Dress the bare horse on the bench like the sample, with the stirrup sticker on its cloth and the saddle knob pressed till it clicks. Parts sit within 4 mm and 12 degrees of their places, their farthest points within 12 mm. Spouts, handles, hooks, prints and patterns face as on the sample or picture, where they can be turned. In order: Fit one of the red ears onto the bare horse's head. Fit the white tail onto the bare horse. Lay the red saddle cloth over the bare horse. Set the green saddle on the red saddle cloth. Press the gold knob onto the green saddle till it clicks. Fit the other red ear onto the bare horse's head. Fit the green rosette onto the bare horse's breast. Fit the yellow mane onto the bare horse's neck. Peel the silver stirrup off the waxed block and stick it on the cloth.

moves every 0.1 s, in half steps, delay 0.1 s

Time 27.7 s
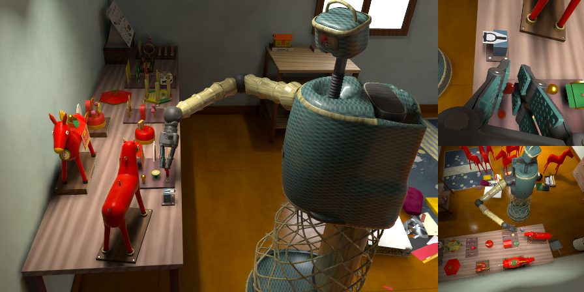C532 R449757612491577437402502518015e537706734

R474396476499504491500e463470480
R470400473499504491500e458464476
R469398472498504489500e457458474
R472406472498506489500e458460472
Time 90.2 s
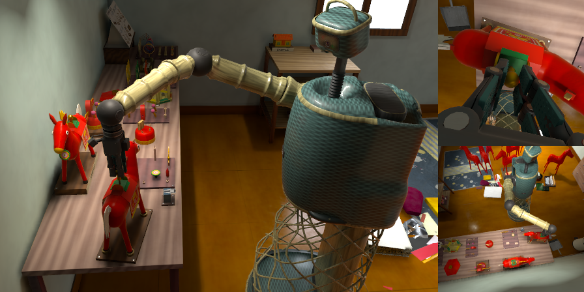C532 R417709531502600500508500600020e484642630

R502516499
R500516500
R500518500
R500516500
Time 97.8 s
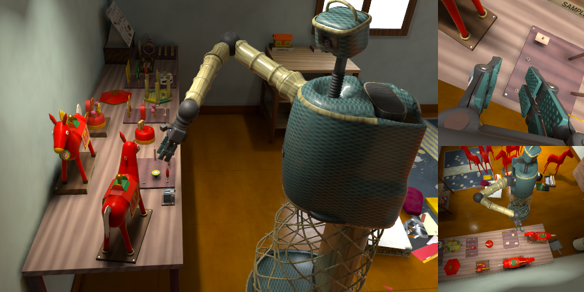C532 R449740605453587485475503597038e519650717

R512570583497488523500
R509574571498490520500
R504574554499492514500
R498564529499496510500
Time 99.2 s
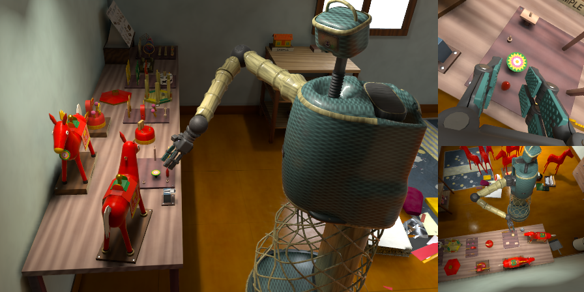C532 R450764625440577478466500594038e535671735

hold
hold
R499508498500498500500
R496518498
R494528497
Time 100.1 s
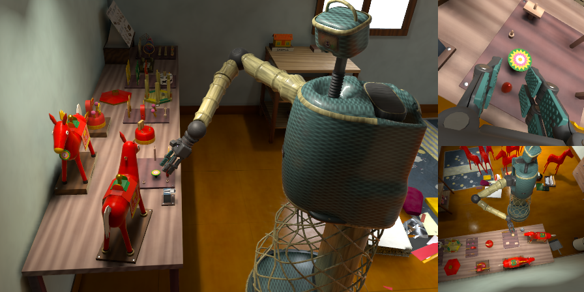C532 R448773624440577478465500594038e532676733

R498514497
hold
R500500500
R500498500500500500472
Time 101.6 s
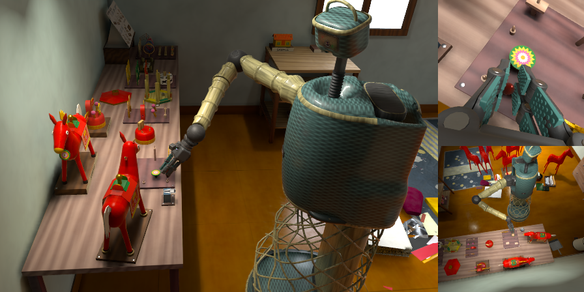C532 R448776624440577478465500594015e531677732

R500500500
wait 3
R500488500
R500476500
R501466497
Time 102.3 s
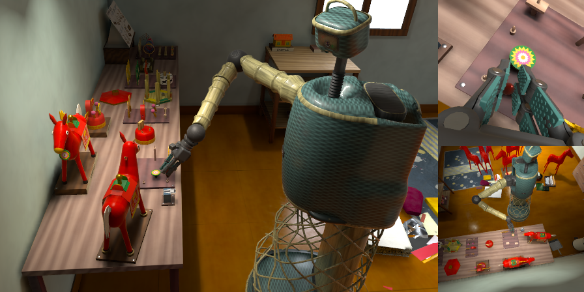C532 R448775624440577478465500594015e531677732

R500460496e506484503
R498444492501502502500
R498428485500502504500
R497412472500504507500
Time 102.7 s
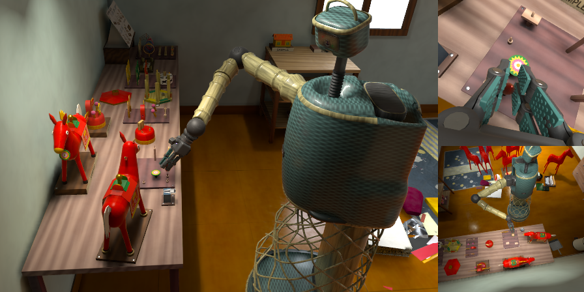C532 R447766623440577478466500594015e533672733

R493400460501504509500
R492400451502504511500
R490400448500506512500
R492402447499504510500
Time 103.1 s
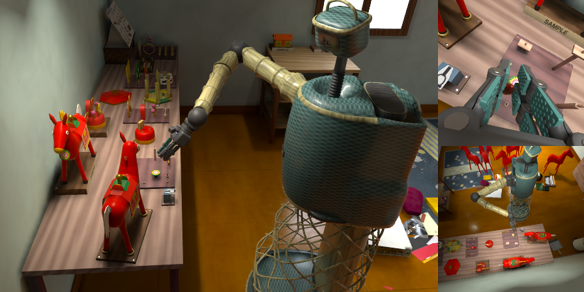C532 R446743614433572480469497595015e529661729

R492402447501504509500e474456469
R492402447500504507500
R491402445500504507500
R491400445500504507500
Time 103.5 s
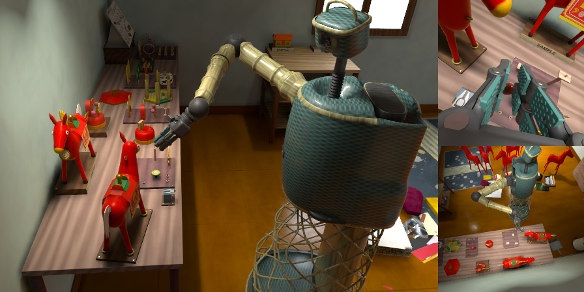C532 R444722603428568482472496596015e524650721

R490402443501504509500
R487404443501504509500
R486406441500504507500e475448450
R484408437500504507500e473452446
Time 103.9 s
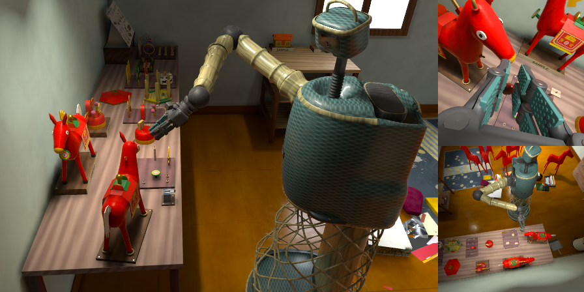C532 R442703592425564484475494597015e520640714

R477416434502504511500
R468432431501504513500
R460452428499506514500
R456484438499506514500
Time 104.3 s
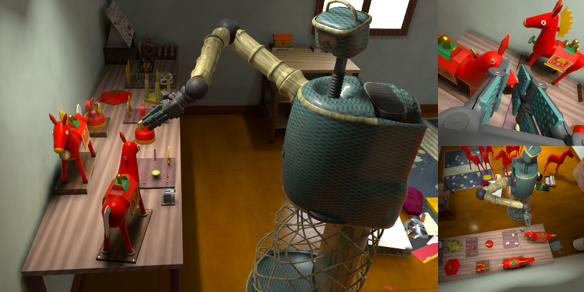C532 R438685578420559487479492597015e513630700

R458512453500506512500
R469526474500504507500
R481528491500502504500
R493518500499500503500
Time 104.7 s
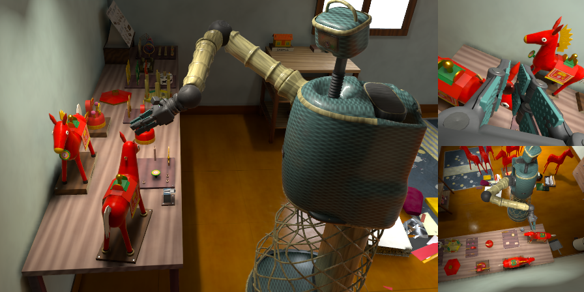C532 R429686567415552491484491598015e504630687

hold
hold
hold
R499506498502500499500
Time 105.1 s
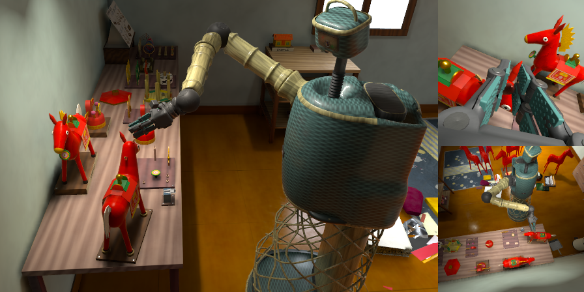C532 R428688568415551490484491598015e504631687

R497512499
R496516500
R496516500
R493516500
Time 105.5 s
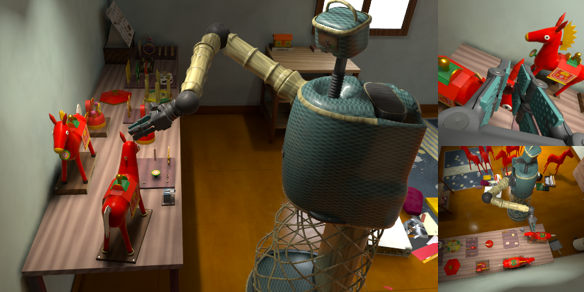C532 R427690568415552491484490598015e503632687

R493518500501500502500
R492518498
R490518499
hold
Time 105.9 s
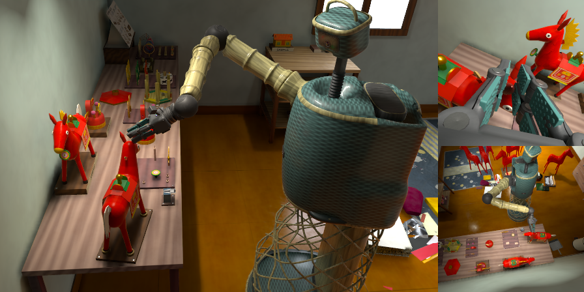C532 R426693567414551491484490598015e502634686

R493510500
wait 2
R496506500
R499502498499500498515
R499500498
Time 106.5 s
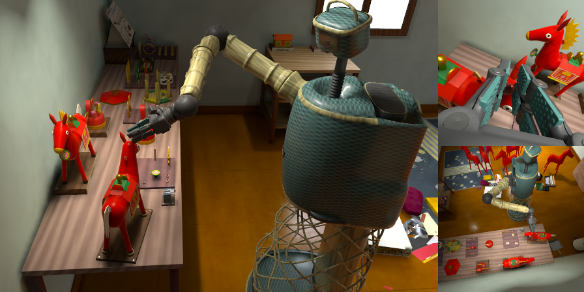C532 R426693568414551491484490598015e502634686

hold
hold
R504498500
R509490499
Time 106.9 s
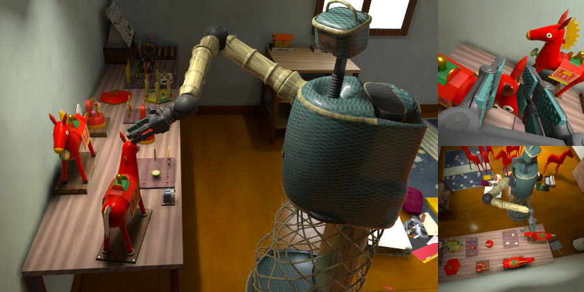C532 R426693567415551491484491598030e502634686

R517478501
R532462502503498501500
R544452504502494499500
R552456518502488496500
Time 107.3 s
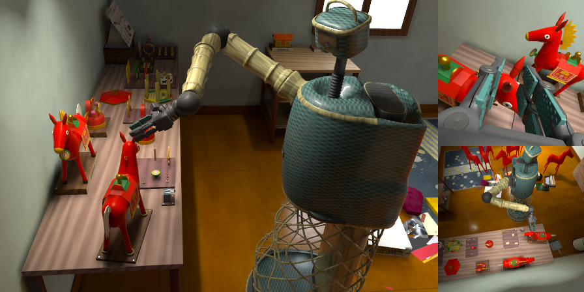C532 R431688568415551490482490598030e506629689

R555472535505480492534
R551504556507474489500e560512590
R543534570507470489500
R526560575507468489500
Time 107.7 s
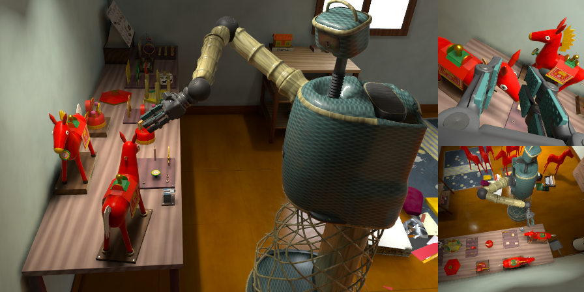C532 R442685577420557480467487594060e518631706

R510572573508466486500
R500580567508466486500
R494584561509466488500
R489588560509466488500
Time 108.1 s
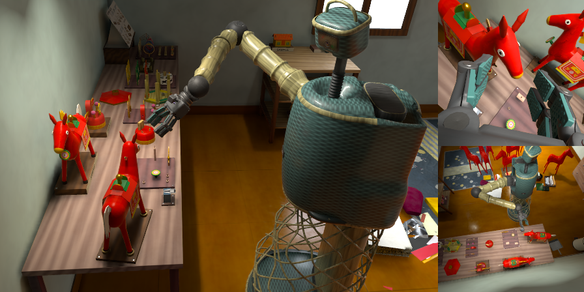C532 R444700592433565465444486581064e529640722

R485586558508468486500e525536534
R484588556508468486500
R483588554509466488500
R484590551509466488500
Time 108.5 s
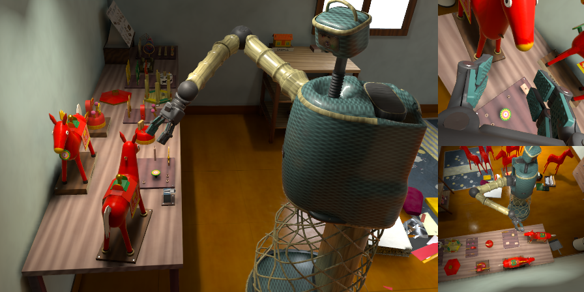C532 R441720604450573454424488564064e534647728

R486588550509468488500e494550510
R486592550509468488500
R487592549509466488500
R489594544509466488500
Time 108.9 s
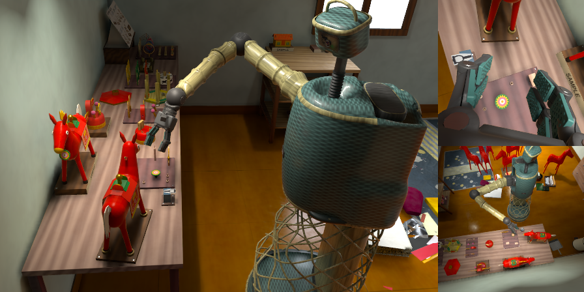C532 R438739616469580449410493543064e532659730

R491594536509468488500
R494586522508470490500
R497576511507474491500
R499556503504484495500
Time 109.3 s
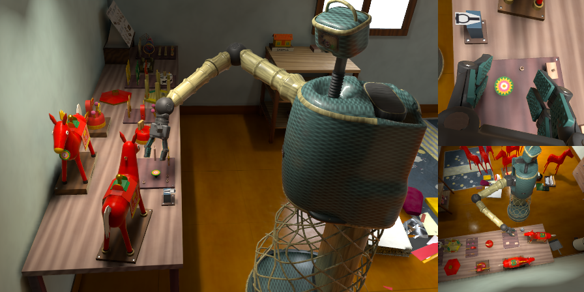C532 R436757622487585448403499523064e527668729

R499534498503492498500
R501516497
hold
hold
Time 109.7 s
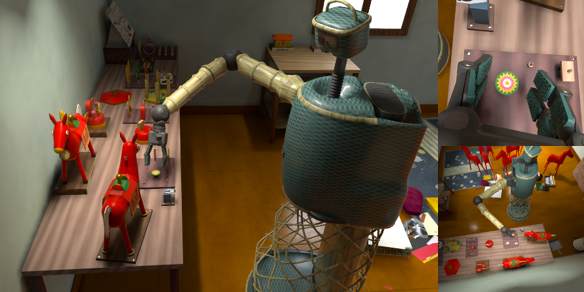C532 R436766622493586449401501514064e524673726

hold
R498510497
R497522495
R498536492
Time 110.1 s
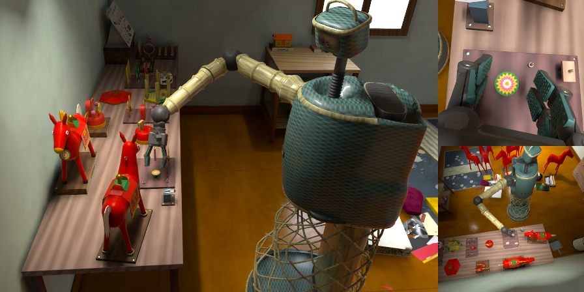C532 R436767622493586449401501515064e523673726

R499542491
R500534493
R500520496
hold
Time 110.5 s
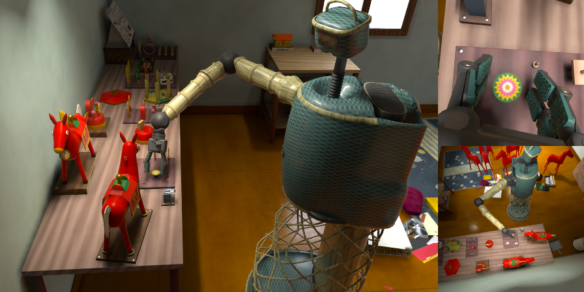C532 R435775620493586449401501515064e521677724

hold
R500500500500500500473
hold
hold
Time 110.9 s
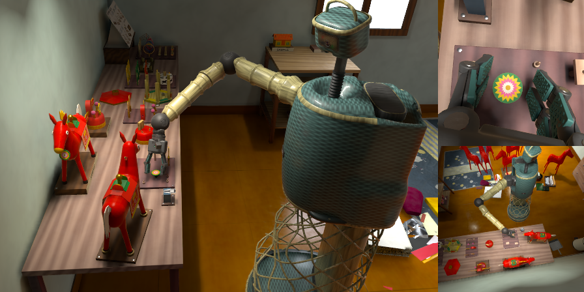C532 R435775620493586449401501515043e521677724

hold
hold
R502500499500500500495
hold
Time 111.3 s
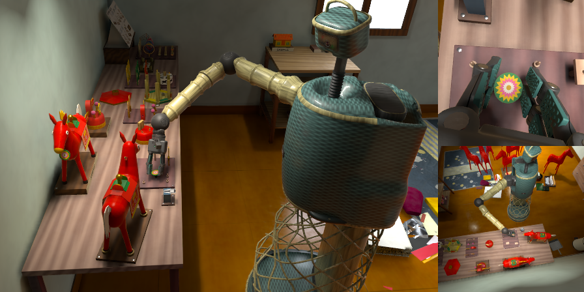C532 R435775620493586449401501515041e521677724

hold
R502488499
R502476499
R501468497
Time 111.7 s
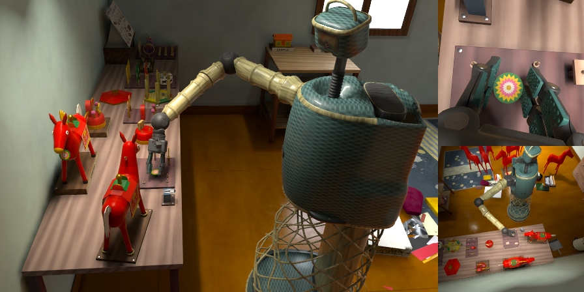C532 R435774621493586449401501515042e521677724

R499466498496500500500
R498462497487502501500
R499458494477502500500
R499452487469504499500
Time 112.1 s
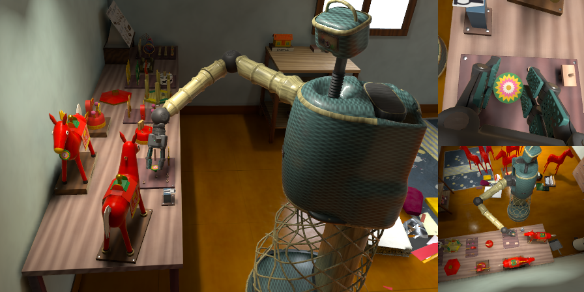C532 R435766620493583444401502515042e523676726

R498448480465504500500
R498448473462504502500
R497452472461504500500
R495454468461506500500
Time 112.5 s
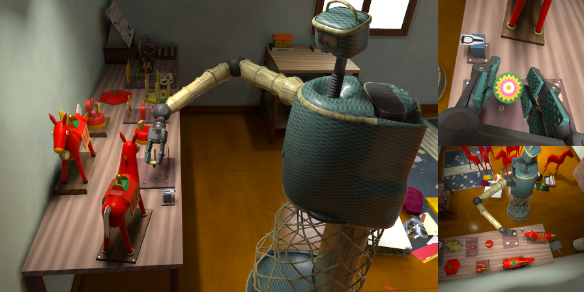C532 R435755615491566425402506517042e529683731

R492456467459506501500
R493460465459504501500
R490462464459504501500
R488464460461506500500
